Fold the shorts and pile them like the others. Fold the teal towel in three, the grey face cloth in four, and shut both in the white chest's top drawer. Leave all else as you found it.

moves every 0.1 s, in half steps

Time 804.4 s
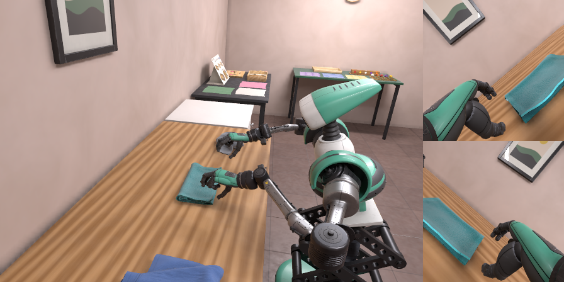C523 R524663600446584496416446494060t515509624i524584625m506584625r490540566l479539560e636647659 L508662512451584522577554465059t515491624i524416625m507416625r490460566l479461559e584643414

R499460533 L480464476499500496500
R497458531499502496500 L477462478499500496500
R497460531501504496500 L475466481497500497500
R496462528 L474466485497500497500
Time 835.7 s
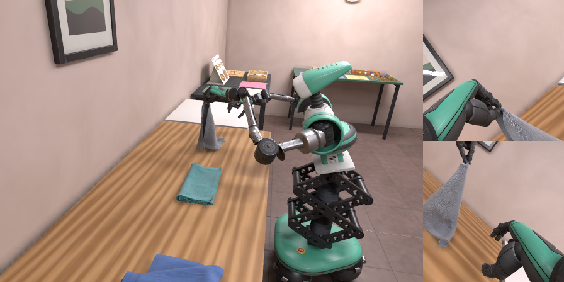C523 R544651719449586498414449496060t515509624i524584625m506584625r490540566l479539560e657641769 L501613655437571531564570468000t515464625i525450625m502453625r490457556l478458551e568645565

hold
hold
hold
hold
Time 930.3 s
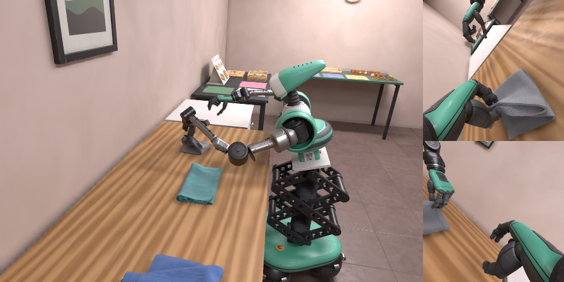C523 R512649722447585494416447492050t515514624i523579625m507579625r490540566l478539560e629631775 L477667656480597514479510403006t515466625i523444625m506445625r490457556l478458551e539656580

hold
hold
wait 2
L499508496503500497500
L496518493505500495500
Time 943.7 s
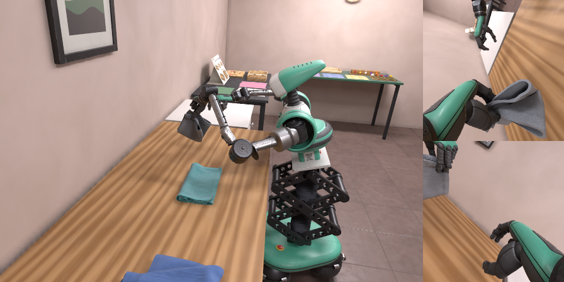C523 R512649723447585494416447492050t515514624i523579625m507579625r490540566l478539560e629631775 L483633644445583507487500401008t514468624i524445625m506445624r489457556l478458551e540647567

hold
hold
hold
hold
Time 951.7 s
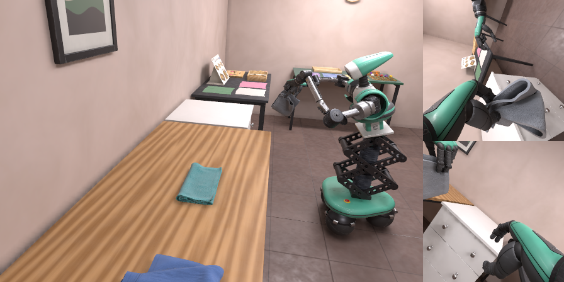C523 R665649852447585495416447492050t515514624i523579625m507579625r490540566l478539560e782631903 L636633774445583508486500401008t514468624i524445625m506445624r489457556l478458551e691647696

B502500500
B508500501
B517500502
B525500503
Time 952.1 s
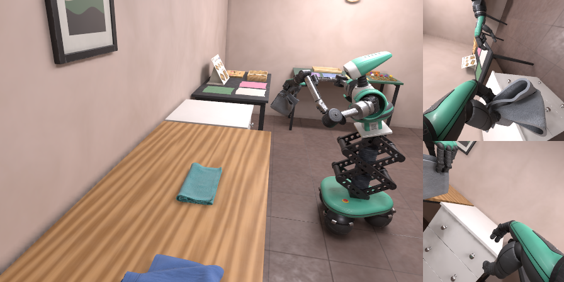C523 R661649852447584495416446492050t515514624i523579625m507579625r490540566l478539560e779631904 L632632774444583507486500401008t514468624i524445625m506445624r489457556l478458551e689647697

B529500503
B526501503
B519501502
B509500501
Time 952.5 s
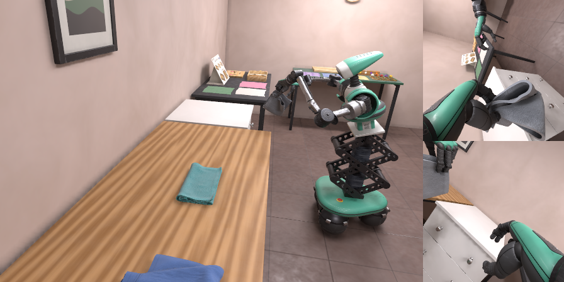C523 R650650853448585494416447492050t515514624i523579625m507579625r490540566l478539560e768631906 L621634775445583507487500401008t514468624i524445625m506445624r489457556l478458551e679647698

hold
hold
hold
hold
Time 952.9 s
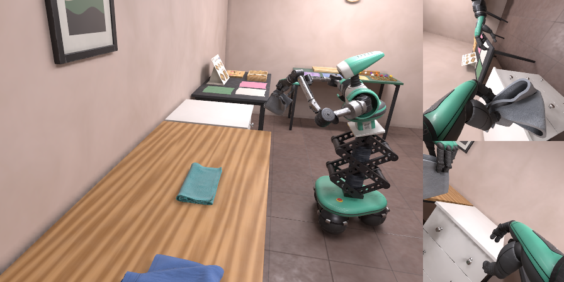C523 R651649853447585494416447491050t515514624i523579625m507579625r490540566l478539560e767631906 L622633775445583507487500401008t514468624i524445625m506445624r489457556l478458551e679647698

hold
hold
hold
hold
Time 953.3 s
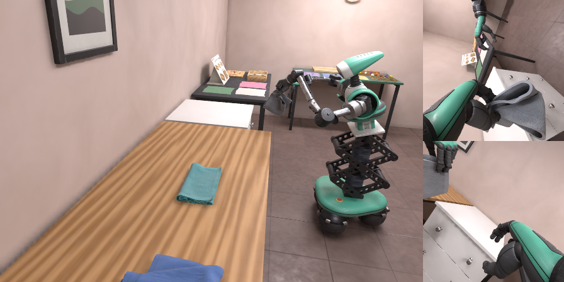C523 R651649853447585494416447491050t515514624i523579625m507579625r490540566l478539560e767631906 L622633775445583507487500401008t514468624i524445625m506445624r489457556l478458551e679647698

hold
hold
hold
hold
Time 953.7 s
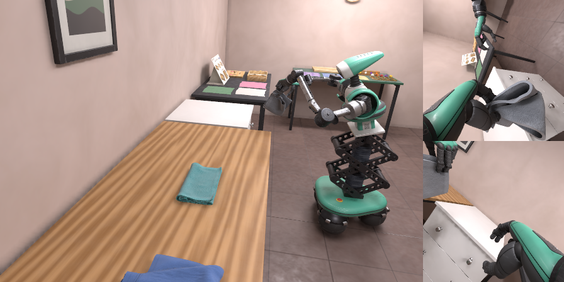C523 R651649853447585494416447491050t515514624i523579625m507579625r490540566l478539560e767631906 L622633775445583507487500401008t514468624i524445625m506445624r489457556l478458551e679647698

hold
hold
hold
hold
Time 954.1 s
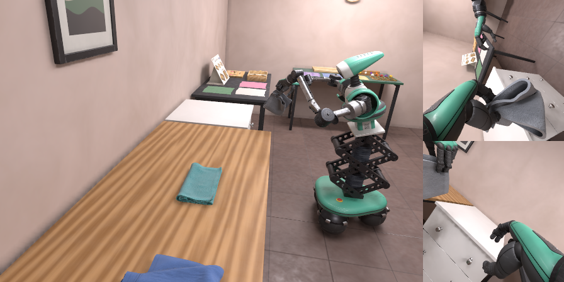C523 R651649853447585494416447491050t515514624i523579625m507579625r490540566l478539560e767631906 L622633775445583507487500401008t514468624i524445625m506445624r489457556l478458551e679647698

hold
hold
R496518501499502506500i500501500m500501500
R492538502501506512500t500496500i500504500m500504500
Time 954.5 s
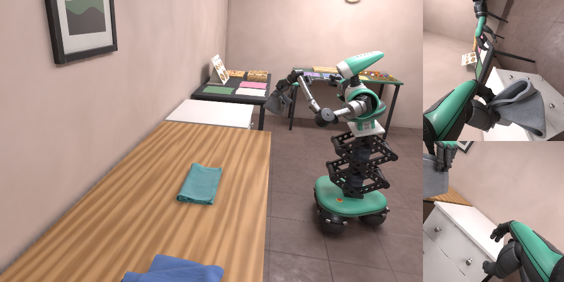C523 R650650853446584494416446492050t515514624i523579625m507579625r490540566l478539560e767631906 L622633775445583507487500401008t514468624i524445625m506445624r489457556l478458551e679647698

R490554502499508515500
R488554501500508516500
R486556501500508516500
R486558501500508518500
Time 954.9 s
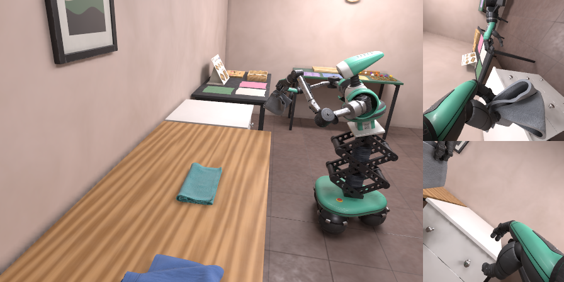C523 R647663854436577498423436497057t515511624i523583625m507583625r490540566l478539560e766635906 L622633775445583507487500401008t514468624i524445625m506445624r489457556l478458551e679647698

R484560501500508518500
R482562502498508521500
R480562502498510521500
R480564500500510520500
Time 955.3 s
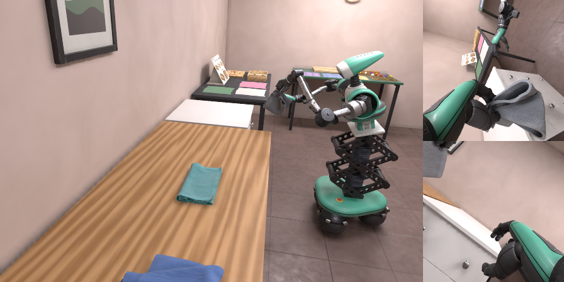C523 R643675854426568501432426502058t515510624i523583625m507583625r490540566l478539560e762641905 L622633775445583507487500401008t514468624i524445625m506445624r489457556l478458551e679647698

R479566498500510520500e461542488
R478568501502508520500
R476568501502508520500
R475570499502510520500
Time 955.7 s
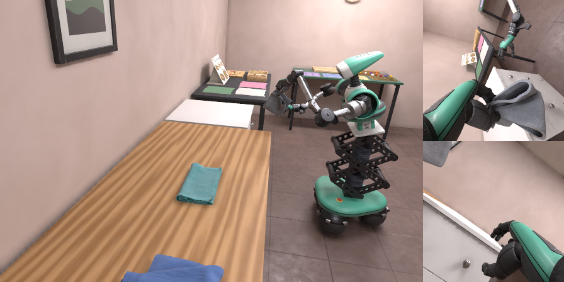C523 R638689854418557507443418504058t515510624i523583625m507583625r490540566l478539560e754651902 L622633775445583507487500401008t514468624i524445625m506445624r489457556l478458551e679647698

R475570497502510518500
R473568498502508518500
R473562498502508518500e457548464
R471558500502508518500e456546460
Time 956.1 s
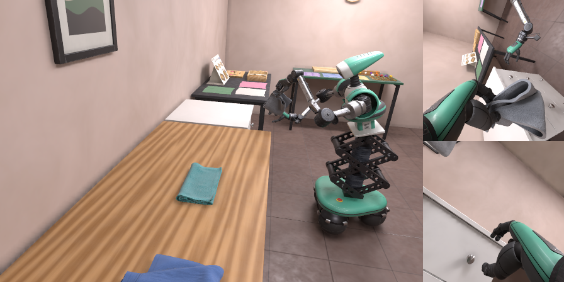C523 R633702854412546512454411506058t515510624i523583625m507583625r490540566l478539560e746662895 L622633775445583507487500401008t514468624i524445625m506445624r489457556l478458551e679647698

R467550501501508516500e458542458
R466548503501508514500
R464540504503508512500
R460534505502506508500
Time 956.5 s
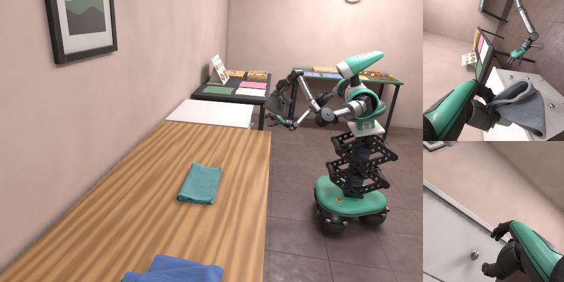C523 R625711855409537517464407507058t515510624i523583625m507583625r490540566l478539560e738670887 L622633775445583507487500401008t514468624i524445625m506445624r489457556l478458551e679647698

R456528506501506506500
R459522507501504506500
R472512504501504504500
hold
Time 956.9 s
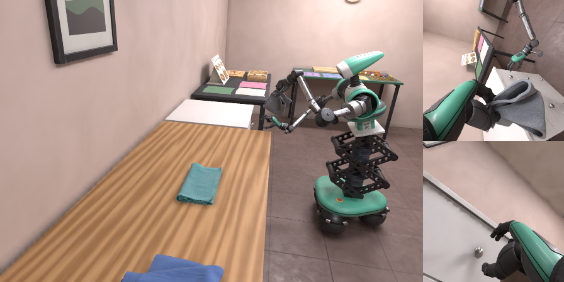C523 R618715856408534520467406507058t515510624i523583625m507583625r490540566l478539560e732675879 L622633775445583507487500401008t514468624i524445625m506445624r489457556l478458551e679647698

hold
hold
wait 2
R492508502t500502500i500499500
R482516504t501508500i500497501m500497500r500500499l501500499
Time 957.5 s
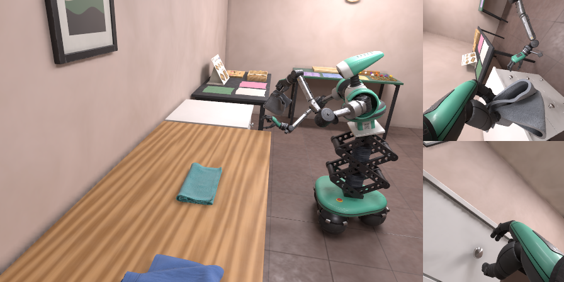C523 R618715856408534520467406507057t515511624i523583625m507583625r490540566l478539560e731675878 L622633775445583507487500401008t514468624i524445625m506445624r489457556l478458551e679647698

R474522504t500503500m500498500r500500501l501500500
R473520506t500504500i500498500m500498500r499500500
R471514506t500510498i500494499m500494499r500500498l500501498
R469510507500498498500t500499500i500499500m500498500r501500500l500501500
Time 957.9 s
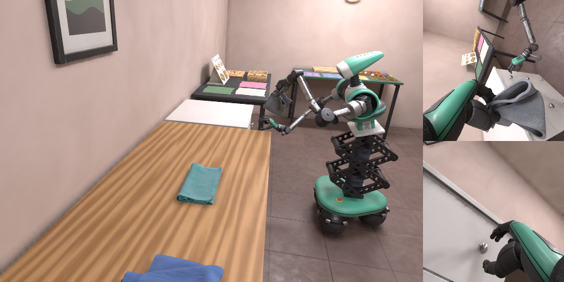C523 R612719857408534520467406507046t515518624i523578625m507579625r490540565l479539559e727677873 L622633775445583507487500401008t514468624i524445625m506445624r489457556l478458551e679647698

R468506505r500500501l500500501
R469506507
R469504507
R471500506
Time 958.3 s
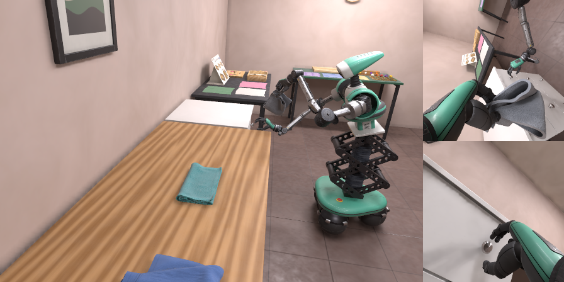C523 R605720859408535519466406507049t515515624i523579626m507579625r490540566l479539560e723677867 L622633775445583507487500401008t514468624i524445625m506445624r489457556l478458551e679647698

R482500502
hold
hold
R502498502
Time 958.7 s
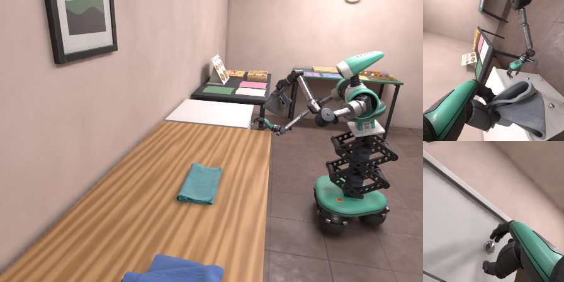C523 R603721859408535519466406507049t515515624i523579626m507579625r490540566l479539560e721677864 L622633775445583507487500401008t514468624i524445625m506445624r489457556l478458551e679647698

hold
hold
hold
R498498500
R494498501
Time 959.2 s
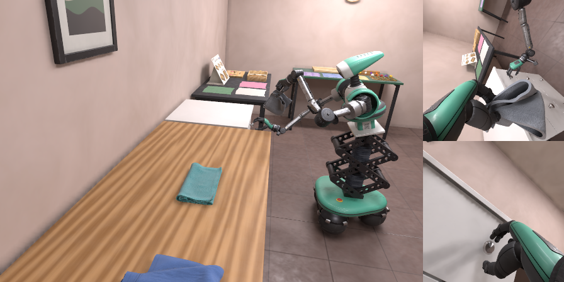C523 R603720859408535519466406507049t515515624i523579626m507579625r490540566l479539560e721677864 L622633775445583507487500401008t514468624i524445625m506445624r489457556l478458551e679647698

R490498500
R488498501
R488498501
R488498503
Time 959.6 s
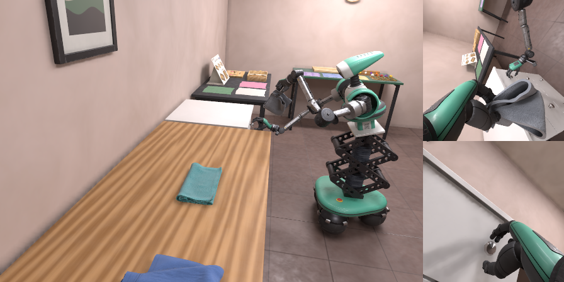C523 R601720860408535519466406507049t515515624i523579626m507579625r490540566l479539560e719677862 L622633775445583507487500401008t514468624i524445625m506445624r489457556l478458551e679647698

R488498503
R488496503500502502500
R488498503
R490498500
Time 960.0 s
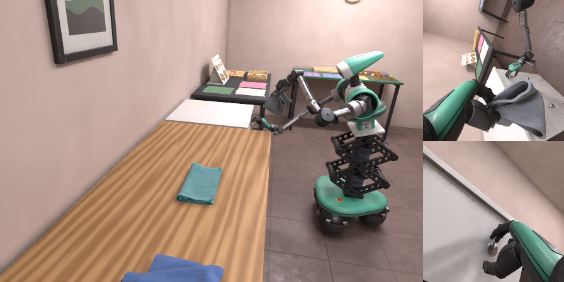C523 R598720860408534520467406507049t515515624i523579626m507579625r490540566l479539560e717677858 L622633775445583507487500401008t514468624i524445625m506445624r489457556l478458551e679647698

R492498502
hold
hold
hold
Rt500504500i500496500m500496500
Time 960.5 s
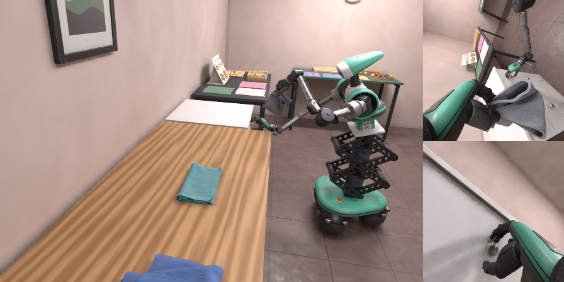C523 R597720860408534520467406507049t515515624i523579626m507579625r490540566l479539560e716677856 L622633775445583507487500401008t514468624i524445625m506445624r489457556l478458551e679647698

Rt500505500i500495500m500495500
Rt500505500i500495500
Rt500504500i500494500m500496500
Rt500504500i500494500m500496500
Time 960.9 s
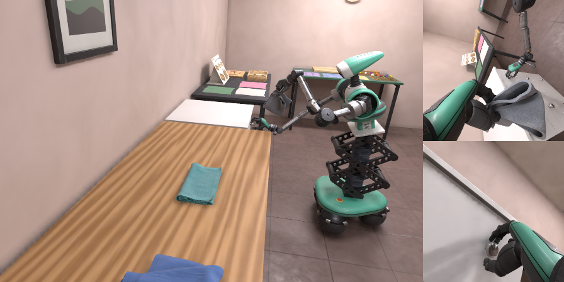C523 R597720860408534520467406507037t515520624i523571626m507573625r490540566l479539560e716677856 L622633775445583507487500401008t514468624i524445625m506445624r489457556l478458551e679647698

Rt500504500i500494500m500496500
Rt500504500i500494500m500496500
Rt500504500i500494500m500496500
Rt499500500i500499500m500495500
Rt500503499i500497499m500499500
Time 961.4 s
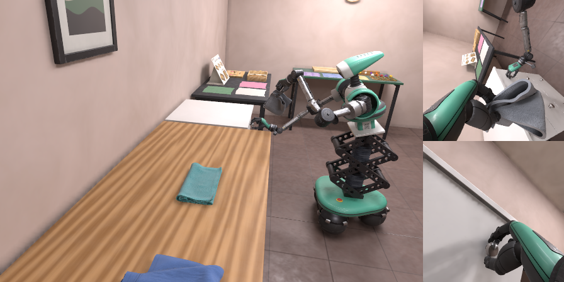C523 R597720860408534520467406507029t515523625i524566626m507568626r490540566l479539560e716677856 L622633775445583507487500401008t514468624i524445625m506445624r489457556l478458551e679647698

Rt501518495i499490497m499493497r500500498l500500498
Rt503532489i498483494m499487494r500500497
Rt504537485i497480492m499484492r500500497l501500497
Rt504535486m499485493r500500497
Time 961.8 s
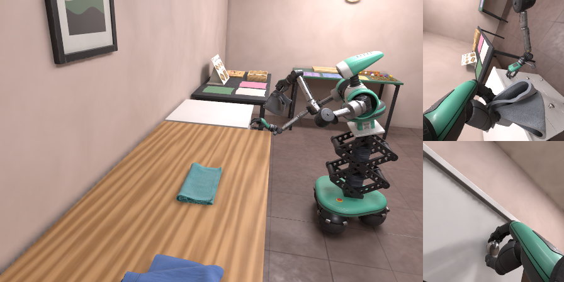C523 R597720860408534520467406507023t515527624i524564625m506566624r490540564l479539558e716677855 L622633775445583507487500401008t514468624i524445625m506445624r489457556l478458551e679647698

Ri497480493m499485494r500500497l501501497
Ri497480493m500485494r500500497
Rt505534486r500500497l500500498
Rr500501497l500500498
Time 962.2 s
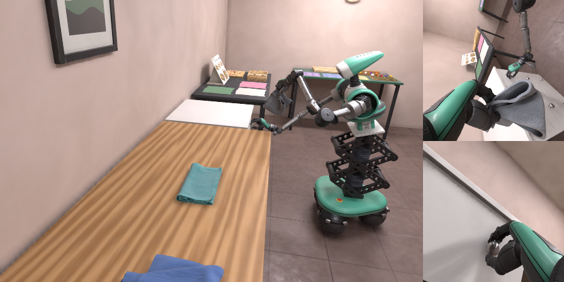C523 R597720860408535520466406508021t515528624i524564625m506564624r490540560l479540554e716677855 L622633775445583507487500401008t514468624i524445625m506445624r489457556l478458551e679647698

hold
Rr500501498l500501498
hold
hold
Rr500501499l500501499
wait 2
Rr499501499
R508494498
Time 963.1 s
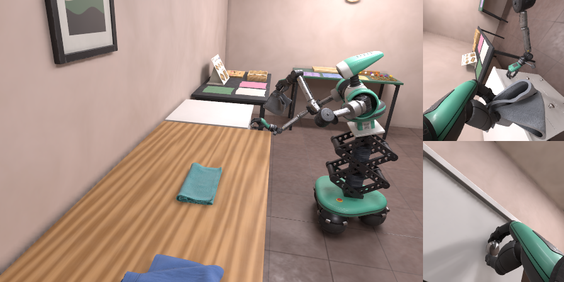C523 R597720860408535520466406508021t515528624i524564625m506564624r490542557l478542551e716677855 L622633775445583507487500401008t514468624i524445625m506445624r489457556l478458551e679647698

R512494497
R514494497503498503500
R516494497
R520494496
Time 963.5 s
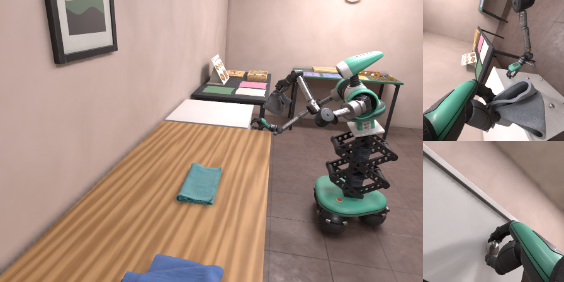C523 R598720860408534520466406507022t515528624i524565625m506565625r489542556l478542551e717677857 L622633775445583507487500401008t514468624i524445625m506445624r489457556l478458551e679647698

R521494495
R523494495500500502500
R525494494
R527494494
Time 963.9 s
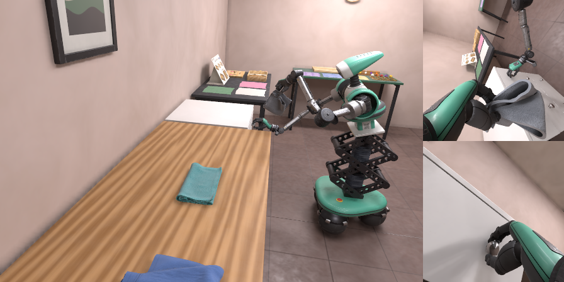C523 R600720860408535520466406507022t515528624i524565625m506565625r489542556l478542551e719677862 L622633775445583507487500401008t514468624i524445625m506445624r489457556l478458551e679647698

R529494494
R531492493
R533492493
R535494492
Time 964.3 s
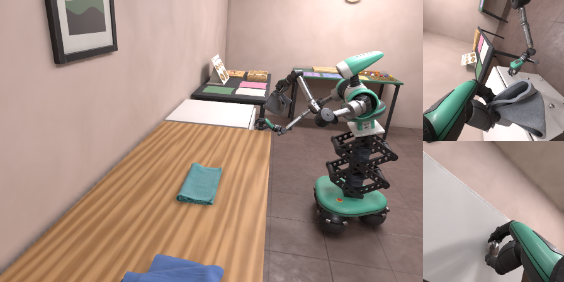C523 R605721859408535520466406507021t515528624i524564625m506565625r489542556l478542551e723677867 L622633775445583507487500401008t514468624i524445625m506445624r489457556l478458551e679647698

R537492492
R539492491
R541492491
R541492491
